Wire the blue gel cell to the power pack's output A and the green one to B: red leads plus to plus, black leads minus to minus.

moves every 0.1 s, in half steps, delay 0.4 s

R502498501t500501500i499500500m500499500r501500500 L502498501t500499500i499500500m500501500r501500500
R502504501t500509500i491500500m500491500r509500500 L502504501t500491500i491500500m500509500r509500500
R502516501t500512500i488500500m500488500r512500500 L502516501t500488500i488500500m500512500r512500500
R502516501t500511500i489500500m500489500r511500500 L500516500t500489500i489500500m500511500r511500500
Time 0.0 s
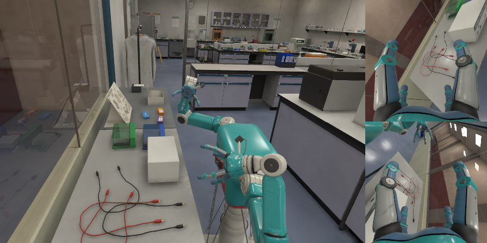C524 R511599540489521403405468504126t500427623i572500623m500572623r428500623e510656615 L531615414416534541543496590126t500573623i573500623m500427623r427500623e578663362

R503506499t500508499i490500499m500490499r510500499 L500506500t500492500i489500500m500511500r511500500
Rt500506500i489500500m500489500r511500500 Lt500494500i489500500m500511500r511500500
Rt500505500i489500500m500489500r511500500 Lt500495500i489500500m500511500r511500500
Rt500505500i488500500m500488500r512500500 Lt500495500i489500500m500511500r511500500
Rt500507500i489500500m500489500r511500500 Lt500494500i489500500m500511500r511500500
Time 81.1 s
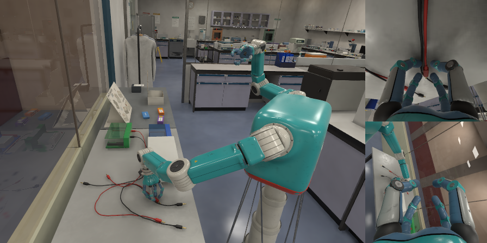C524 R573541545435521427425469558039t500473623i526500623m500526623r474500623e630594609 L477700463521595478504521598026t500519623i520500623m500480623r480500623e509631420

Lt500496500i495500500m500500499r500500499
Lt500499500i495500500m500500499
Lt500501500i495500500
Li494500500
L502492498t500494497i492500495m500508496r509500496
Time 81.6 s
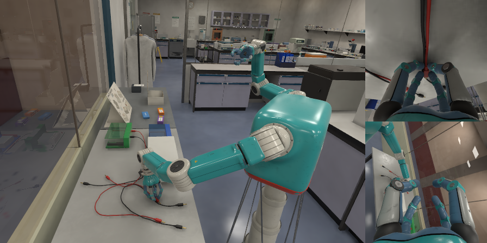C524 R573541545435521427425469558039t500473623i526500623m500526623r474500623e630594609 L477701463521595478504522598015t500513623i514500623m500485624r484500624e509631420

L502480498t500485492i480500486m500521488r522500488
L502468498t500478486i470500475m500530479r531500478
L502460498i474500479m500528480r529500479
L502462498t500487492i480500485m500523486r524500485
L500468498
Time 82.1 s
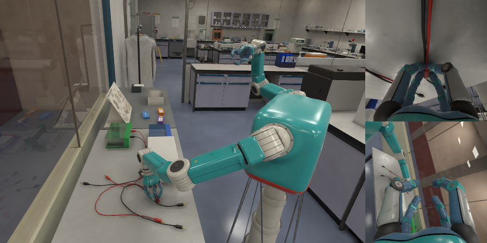C524 R572541545435521427425469558039t500473623i526500623m500526623r474500623e630594609 L477700463521595478504522598014t500512623i510500624m500485623r484500623e509631420

L500480500
Lm500523485
hold
hold
L502476500
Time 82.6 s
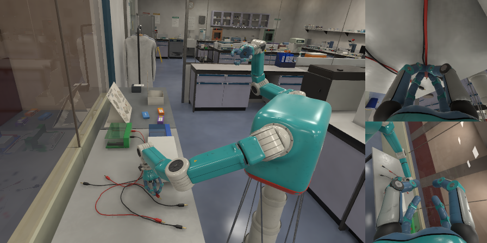C524 R572541545435521427425469558039t500473623i526500623m500526623r474500623e630594609 L477692462522595478504522598007t500507621i507500622m500487623r486500623e507628417

L504450500500504500500e491476489
L510426499500514500500e488466481
L520414498500526500500e484454479
L530416502500540500500e480436480
L538426505498554500500t500486491i478500484m500524484r525500484e479426488
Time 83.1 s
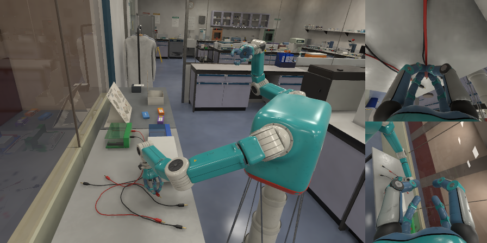C524 R572541545435521427425469558039t500473623i526500623m500526623r474500623e630594609 L477690463522595478504522598007t500507621i507500622m500487623r486500623e507628416

L543444512498560500500e482428499
L545460518498560498500t500484490i475500481m500527481r528500481e487444507
L546472522498560498500t500485490i477500482m500525482r526500482e493466513
L546478526500560498500t500487492i479500485m500523485r524500485e494470520
L546484532500560500500e496476530
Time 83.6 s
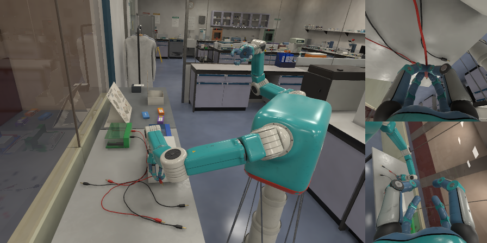C524 R572541545435521427425469558039t500473623i526500623m500526623r474500623e630594609 L482669463513595472533522592007t500507621i507500622m500487623r486500623e502613411

L545488536500558500500e497488534
L545490540500560500500e499498538
L545492544500560500500e499496538
L546494546500560500500
L548496548500560500500
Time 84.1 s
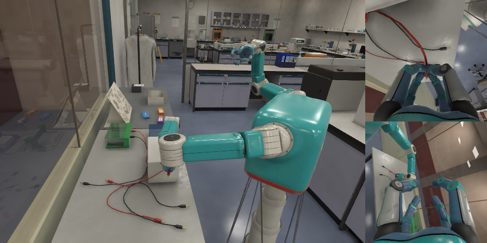C524 R572541545435521427425469558039t500473623i526500623m500526623r474500623e630594609 L494662470496595468578523559007t500507621i507500622m500487623r486500623e500602416

L548496552500560500500
L548498552500560500500
L550500552500560500500
L548500552500558500500
L542500546500554500500
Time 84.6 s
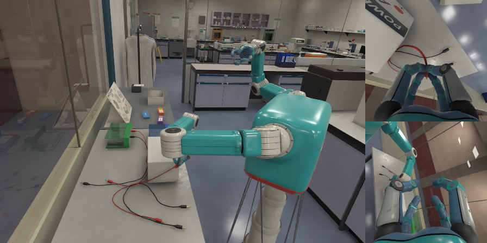C524 R572541545435521427425469558039t500473623i526500623m500526623r474500623e630594609 L506661483479595475597523507007t500507621i507500622m500487623r486500623e500601427

L537502537500548500500
L528502526502538500500
L517502515502528500500
L509500507500514500500
L504498500500504500500
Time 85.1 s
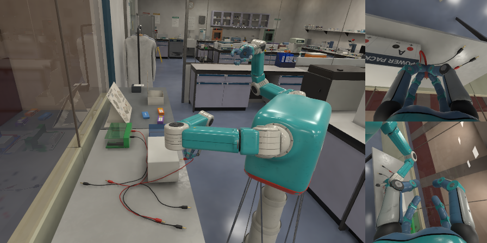C524 R572541545435521427425469558039t500473623i526500623m500526623r474500623e630594609 L517661497470594488588523459007t500507621i507500622m500487623r486500623e502601440

hold
hold
L500512504500498502500e503502508
L499530512
L500548520500498502500
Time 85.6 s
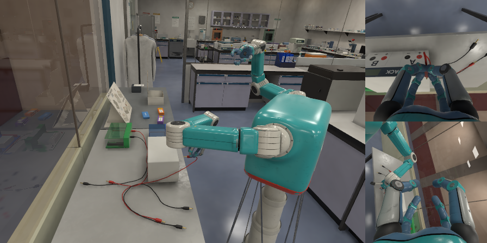C524 R572541545435521427425469558039t500473623i526500623m500526623r474500623e630594609 L522662502467594497574523437007t500507621i507500622m500487623r486500623e503602443

L498564524500496502500
L498570526
L496568522500498500500
L497558516500498500500t500485490i476500482m500526482r527500482
L495544510t500486491i478500484m500524484r525500484
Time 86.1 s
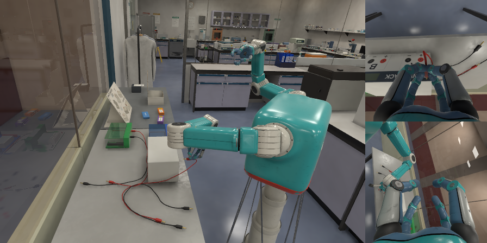C524 R573541545435521427425469558039t500473623i526500623m500526623r474500623e630594609 L521669505466594496575524438007t500507621i507500622m500487623r486500623e504605446

L496530504t500487492i479500485m500523485r524500485
L496520500
L500508498
hold
hold
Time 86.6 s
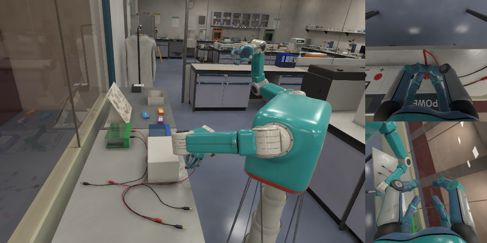C524 R572541545435521427425469558039t500473623i526500623m500526623r474500623e630594609 L520686510466594494576524439007t500507621i507500622m500487623r486500623e509615450

hold
L496498498
L490498497502498502500e496492500
L488498497
L490498497
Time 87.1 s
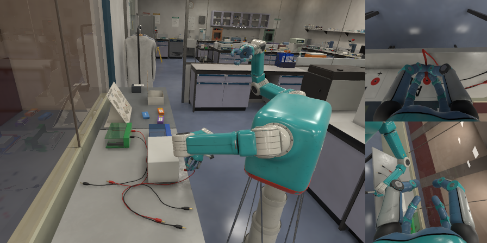C524 R572541545435521427425469558039t500473623i526500623m500526623r474500623e630594609 L519689510466594495576524439007t500507621i507500622m500487623r486500623e509617450

L490498497
L490498497
L490498497
L492498497
L492498497
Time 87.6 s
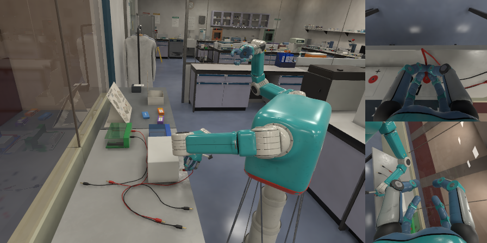C524 R572541545435521427425469558039t500473623i526500623m500526623r474500623e630594609 L517689510465594495576525440007t500507621i507500622m500487623r486500623e508616450

L490496497t500485490i476500482m500526482r527500482
Lt500483488i474500479m500529479r530500479
Lt500481486i471500475m500531475r532500476
hold
hold
